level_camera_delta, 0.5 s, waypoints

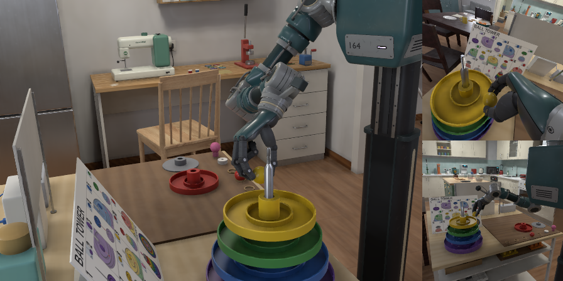R 87 394 916, 12 92 -38, -95 -1 -32, 30, tips 16 22 124, 24 68 125, 6 68 125, -10 42 56, -22 41 51. Base. Camera 616, -1 33 95, 100 5 0

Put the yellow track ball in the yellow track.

R499537486500498500485t500516497i499493498m500491496r500500500l501500501 B500500500
